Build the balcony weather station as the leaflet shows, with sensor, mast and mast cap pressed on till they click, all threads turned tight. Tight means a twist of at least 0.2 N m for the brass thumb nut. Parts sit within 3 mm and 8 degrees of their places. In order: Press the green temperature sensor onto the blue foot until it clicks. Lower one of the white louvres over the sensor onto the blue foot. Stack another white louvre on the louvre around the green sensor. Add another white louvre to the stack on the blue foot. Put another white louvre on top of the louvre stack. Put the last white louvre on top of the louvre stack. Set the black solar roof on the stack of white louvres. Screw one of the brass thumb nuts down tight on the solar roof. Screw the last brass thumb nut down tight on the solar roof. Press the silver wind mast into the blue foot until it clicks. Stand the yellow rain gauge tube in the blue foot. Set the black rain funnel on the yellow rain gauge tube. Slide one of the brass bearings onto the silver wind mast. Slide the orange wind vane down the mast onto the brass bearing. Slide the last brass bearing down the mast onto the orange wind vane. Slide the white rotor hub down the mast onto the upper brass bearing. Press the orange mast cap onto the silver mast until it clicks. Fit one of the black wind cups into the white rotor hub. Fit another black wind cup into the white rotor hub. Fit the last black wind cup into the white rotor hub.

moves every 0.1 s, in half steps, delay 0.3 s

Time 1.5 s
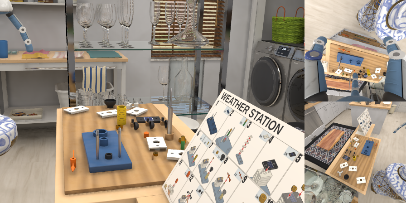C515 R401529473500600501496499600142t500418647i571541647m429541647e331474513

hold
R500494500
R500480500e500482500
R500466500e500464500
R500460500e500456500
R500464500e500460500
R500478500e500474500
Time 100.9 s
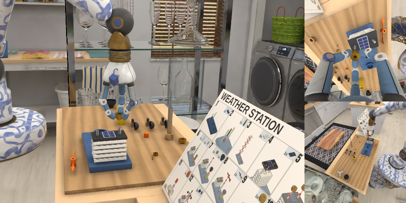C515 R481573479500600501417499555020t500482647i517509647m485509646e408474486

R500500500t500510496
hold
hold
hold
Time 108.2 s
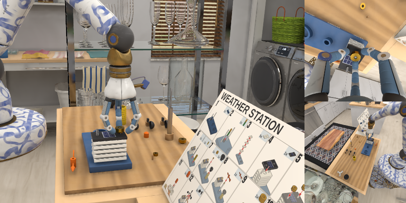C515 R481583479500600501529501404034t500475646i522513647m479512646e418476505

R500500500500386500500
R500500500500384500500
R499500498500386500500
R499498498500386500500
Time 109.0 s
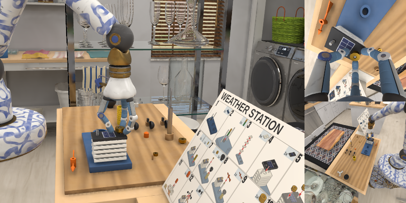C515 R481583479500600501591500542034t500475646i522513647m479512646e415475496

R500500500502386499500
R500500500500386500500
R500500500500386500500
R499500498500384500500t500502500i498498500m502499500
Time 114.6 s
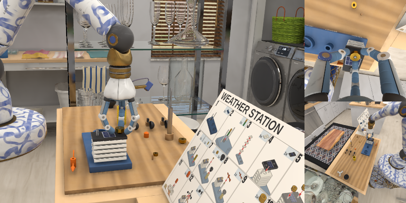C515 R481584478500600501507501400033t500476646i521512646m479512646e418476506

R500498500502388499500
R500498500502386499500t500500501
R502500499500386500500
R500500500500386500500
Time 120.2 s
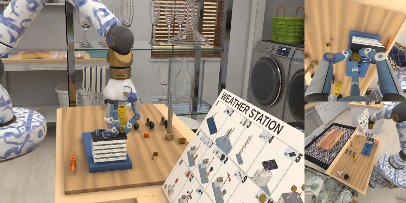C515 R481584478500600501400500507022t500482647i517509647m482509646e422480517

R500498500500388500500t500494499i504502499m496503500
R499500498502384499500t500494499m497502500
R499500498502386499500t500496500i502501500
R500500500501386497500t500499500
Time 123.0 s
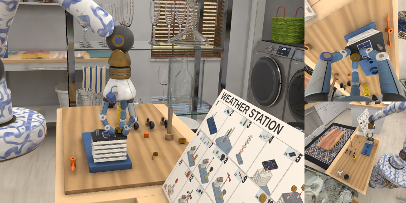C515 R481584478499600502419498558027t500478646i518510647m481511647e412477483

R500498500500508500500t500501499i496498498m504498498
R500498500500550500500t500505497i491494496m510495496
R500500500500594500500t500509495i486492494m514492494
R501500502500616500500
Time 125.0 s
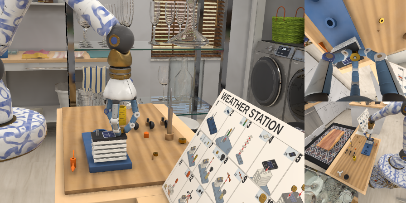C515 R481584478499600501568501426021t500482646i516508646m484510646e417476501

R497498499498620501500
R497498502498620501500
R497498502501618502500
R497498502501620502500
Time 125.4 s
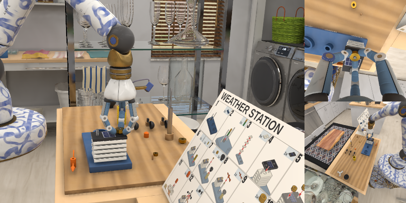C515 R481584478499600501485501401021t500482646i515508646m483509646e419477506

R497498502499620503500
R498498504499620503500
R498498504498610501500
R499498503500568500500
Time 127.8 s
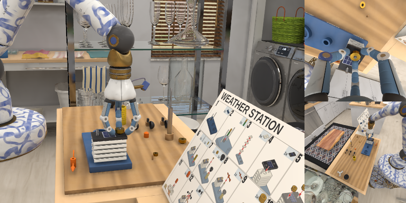C515 R481584478499600501529501404033t500476646i522512647m479512646e418476505

R500500500500386500500
R500500500500386500500
R502500499500386500500
R500500500500386500500
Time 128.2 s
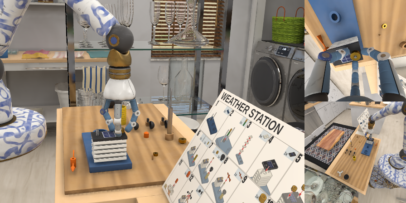C515 R480584478500600501591501459034t500475646i521513647m478512647e416476500

R500500500500388500500
R500500500500386500500
R500500500500386500500
R500500500500386500500
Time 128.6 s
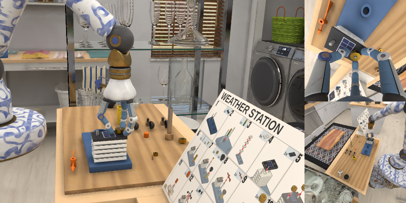C515 R481584478499600501590500543034t500475646i521513647m478513647e415476496

R500500500500386500500
R500500500500386500500
R500500500500386500500
R499500498500386500500t500503500i498498500m502499500e493504468
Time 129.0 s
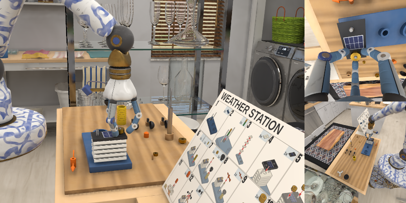C515 R481584478500600501527499596034t500475646i521513647m478513647e414476491

R500500500500384500500t500505500i496497500m504498500
R500500500500394500500i496497500
R500500500500432500500t500505500i495497500m504498500
Rt500505500i495497500m504498500
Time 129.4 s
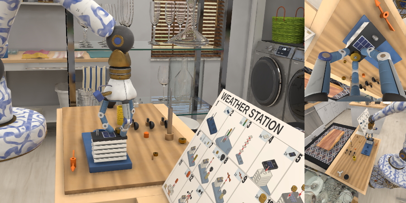C515 R481584478499600501445499583032t500476646i521512647m479512647e413476486

Rt500502500i495497500m504498500
Rt500503498i496497497m505497497
R500502500500508500500t500509495i489493493m512493493
R500502500500544500500t500515493i482490489m518490489
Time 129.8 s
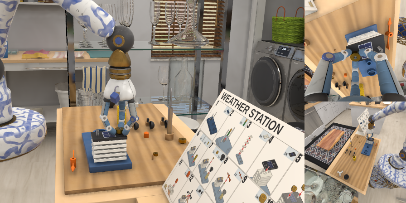C515 R481584478499600501416499554023t500481647i516510647m482510647e412477482

R500500500500584500500t500515493i482490489m518490489
R500498500500604500500m517489490
R500498500500608500500t500513494i481492490m517488490
R501498502500606500500
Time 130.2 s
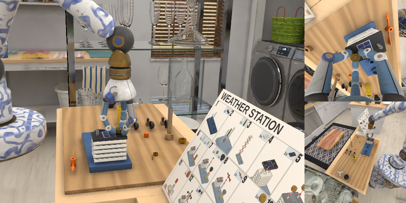C515 R481584478499600501430499572020t500483646i516507646m484510646e412477483

R501498502500606500500
R503498501500608500500
R503498501500608500500
R502498499500608500500i480494489m515487490
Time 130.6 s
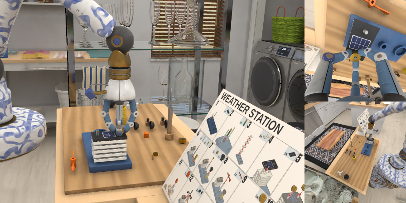C515 R480584478499600502503498600020t500483646i516507646m484511646e413476488

R502498499500606500500
R502498499500608500500
R502498499500608500500
R502498499500606500500
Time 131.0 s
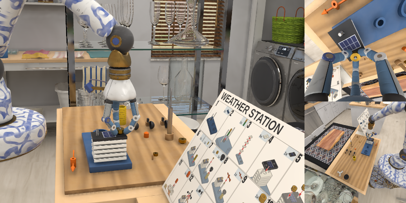C515 R480584478499600502574499567020t500483646i516507646m485510646e415476492

R502498499500606500500
R502498499500608500500
R501498497498600501500i479495489
R501498497498564501500
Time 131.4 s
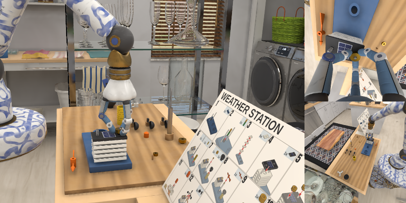C515 R480585479499600502600501494020t500483646i516507646m484510646e416476496

R501498497500524500500
hold
hold
R501498497499544498500
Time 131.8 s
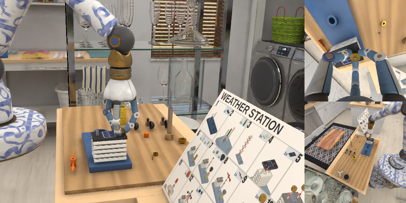C515 R481585479499600502580502440020t500483646i516507646m484510646e417476500

R501498497500590500500t500514493i479496490m515487491
R499498498498608501500
R499498498498604501500
R499498498500564500500
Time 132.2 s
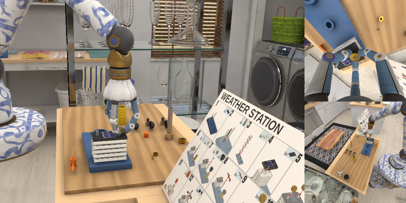C515 R481585478500600502564502423020t500483646i516507646m484510646e417476501

R499498498500522500500
Rm515486490
hold
R499498498500506500500
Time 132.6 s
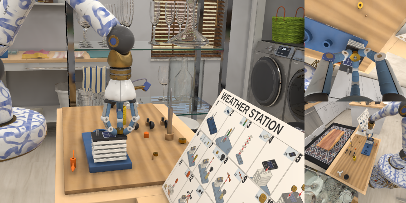C515 R481585478499600502511502401020t500483646i515507646m484510646e418476505

R499498498500536500500i478497489m515485490
R499498498500570500500
R497498499500584500500
R497498499501582502500
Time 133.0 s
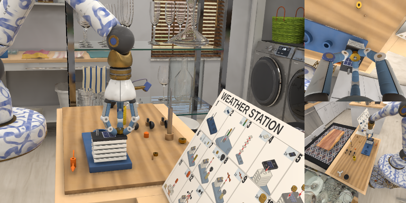C515 R481585478499600501505502400020t500483646i516507646m484510646e418476505

R497498499501552502500
hold
R497498499500504500500
Ri478499489m514484490
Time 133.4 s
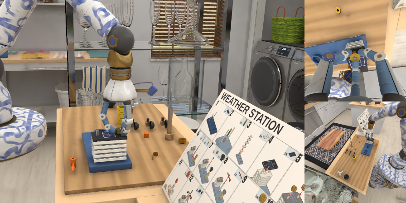C515 R481585478499600502451501413020t500483646i515507646m484510646e420477508

R498498501498506501500
R498498501498528501500
R497498502500552500500
R496498501500564500500
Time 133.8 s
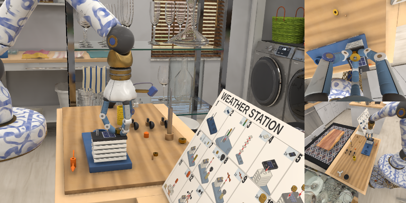C515 R481585478500600502447501415020t500483646i515507646m484510646e420477509

R497498502501564502500
R498498501501542502500i476501489m513482489
hold
hold
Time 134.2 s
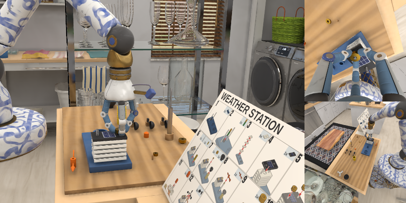C515 R481585478500600501420500440020t500483646i516506646m485511646e420478511

R497498502500546500500
R497498502500582500500t501513493i476502489m513481489
R498498504501560502500
R498498504501524502500
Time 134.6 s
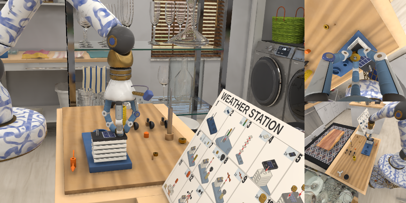C515 R481585478499600502411500454020t500483646i516506646m484511646e421478512

hold
R498498504500502500500
Rt501510495i483498492m512488492
Rt500503499i494500498m503495498
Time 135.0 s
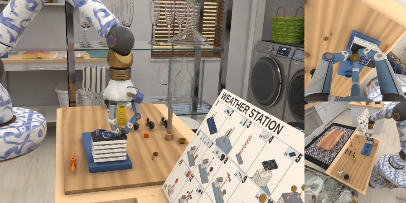C515 R481585478499600502401500487019t500483646i516506646m485511646e422479515

Rt500499500i500501500m499500500
Rt500499500i500501500m498500500
Rt500499500i500502500m498500500
Rt500498500i501503500m497501500
Rt500497500i502504500m497502500
Rt500497499m498501500
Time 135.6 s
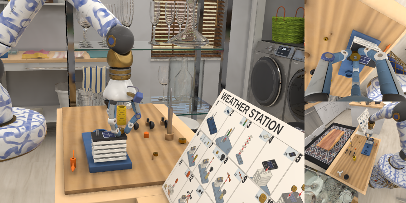C515 R481584478499600502401500488023t500481646i519506646m484512646e422479515

Ri501503499
hold
Rt500499500i501501500m499500500
Rt500499501i501502501m498500500
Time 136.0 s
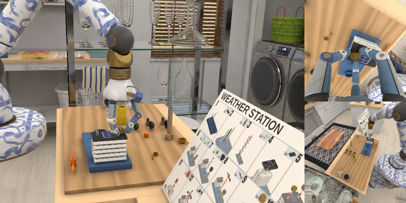C515 R481584478499600502401500488029t500478646i521509646m481513646e422479515

Rt500498501
hold
hold
R500476500i500501500
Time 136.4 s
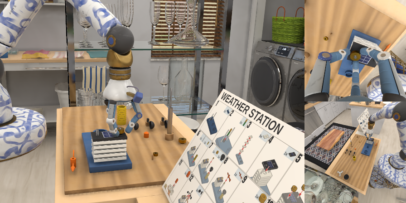C515 R481584478499600502401500488031t500477646i522510646m480513646e422479515

R501454502500496500500
R508452509500476500500
R522464519500450500500t500496500i503502500m497501500
R535480527503426501500i504502500m496501500
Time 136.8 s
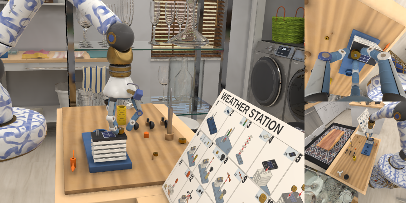C515 R481581478500600502401500488034t500475646i522512646m479513646e421479515

R543494534503408501500
R545502537502402499500
R546506539503400498500
R545510537505402497500
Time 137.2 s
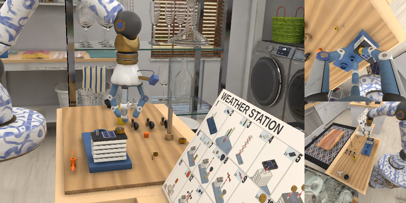C515 R486575483499600503415500448040t500472646i524514646m476514646e419477514

R545512537505402497500
R545514537504400495500
R545516537504400495500
R545516537504400495500
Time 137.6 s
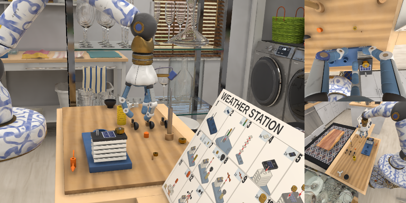C515 R496576491498600504473503404042t500471646i525514646m475514646e425481512

R545518537505402497500
R545520537504402495500
R545522537505402494500
R546524539505400494500
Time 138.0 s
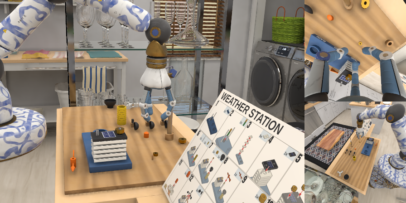C515 R506580500497600505547506412042t500471646i525514646m475514646e431486510

R546526539505400494500
R547528536504402492500
R545528537504402492500
R546534539504400492500
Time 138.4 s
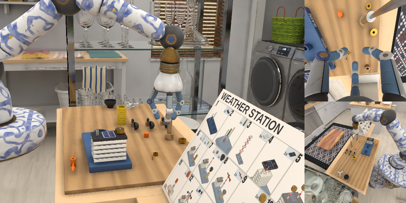C515 R516585508496600507594506467042t500471646i525514646m475514646e439495508

R544540535505404494500
R535544529505422494500
R525544522504446495500
R514534513502470496500
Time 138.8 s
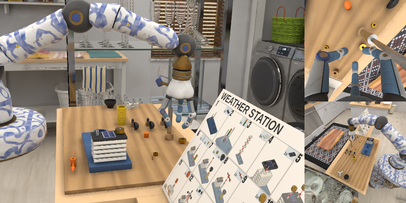C515 R525592516496600508592500540042t500471646i525514646m475514646e447507507

R505522504
R500510500
R500504500
R500502500
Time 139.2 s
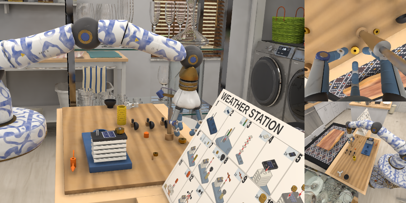C515 R530600520496599510572496569042t500471646i525514646m475514646e453519507

hold
hold
R500516500502500499500t500502500i498499500m502499500
R500530500t500501500
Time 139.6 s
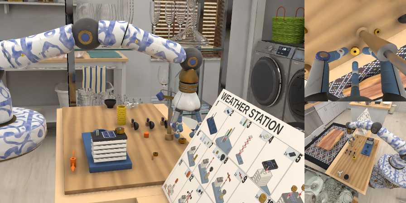C515 R530601520496599510572496569042t500471646i525514646m475514646e453520507

R500530500503500501500t500505499i493496498m507496498
R501520502t500502500i497499500m502499500
Rt500504499i495498499m505498499
Rt500500501i501501501m499501501
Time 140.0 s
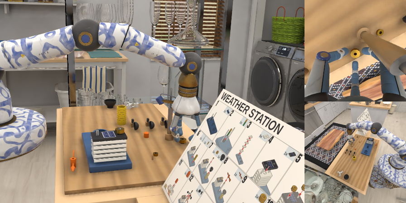C515 R530605520496599511572495569039t500473646i524513646m477513646e454521507

Rt500502499i497498499m503498499
Rt500500501i500500501m500500501
Rt500504501i497498501m502499501
Rt500503501m502499501
Rt500505500i496498500m503498500
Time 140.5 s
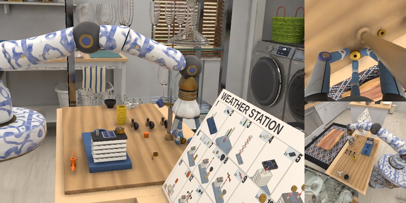C515 R530607520496599511572495569030t500476646i520511646m481511645e454522507

Rt500506500i495497500m504498500
Rt500501500i499500500m504498500
Rt500502499i498498499m501499499
Rt500507496i491494495m507496496
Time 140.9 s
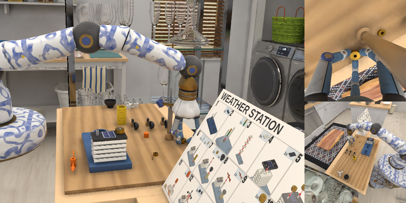C515 R530607520496599511572495569024t500480647i517510647m483510646e454522507

Rt500512494i485491492m512493493
Rt500510496i488493494m511494495
hold
Ri489492494
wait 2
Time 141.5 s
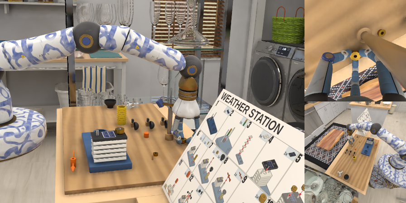C515 R530607520496599511572495569021t500482646i516510646m484509646e454522507

R498480497500498500500
R494460487499494498500
R483440458499478498500
R471430426498458497500
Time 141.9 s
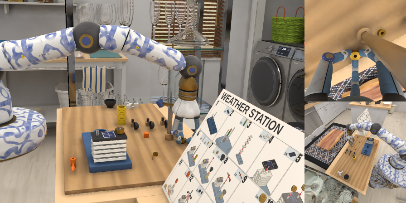C515 R530607520496599511572495569021t500481647i516510646m484509646e454522507

R456430404498442497500i488492493m511493494
R440432396498434497500t500511495i486491493m512493494
R428436399498428497500t500513494i485490491m514492492
R417440404496424498500m515492492
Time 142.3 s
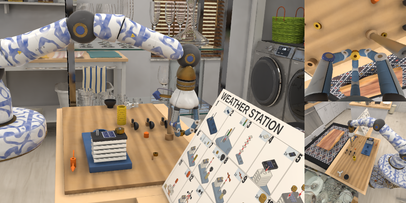C515 R527596512497599510560494580021t500481647i516509646m484509646e450512502

R405446415494420499500
R395450424496420501500
R382454438496418501500
R374460451497418502500
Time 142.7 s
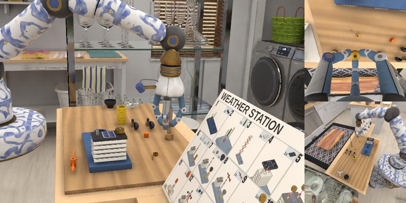C515 R512582490497600506511494599020t500481647i515509646m485509646e436494489

R371472468498422504500
R375486481498430504500
R402504492498448504500
R434520497498466504500
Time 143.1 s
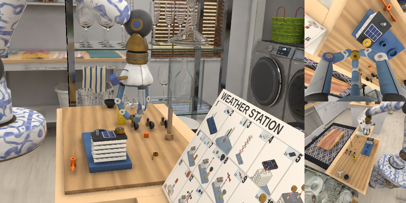C515 R488572476497600501453497588020t500481647i516509646m485509646e415478485

R468524500499482503500
R490520500
R497512499
R500506500
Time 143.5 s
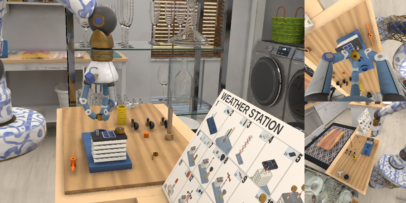C515 R467573474497600498422498562020t500481647i516509646m485509646e399470489

hold
hold
hold
R501510502501500504500
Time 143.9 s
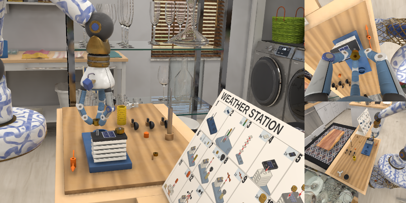C515 R465576474496600498420498560020t500481647i515509646m485509646e399470488

R499518503
R501518502
R500514500500498500500
R500510500
R500506500
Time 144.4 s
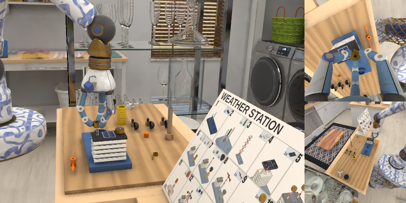C515 R465578474494600499421496561020t500481647i515509646m485509646e401471487

Rt500512495i488491494m512493494
Rt500510496i491492495m509494495
hold
hold
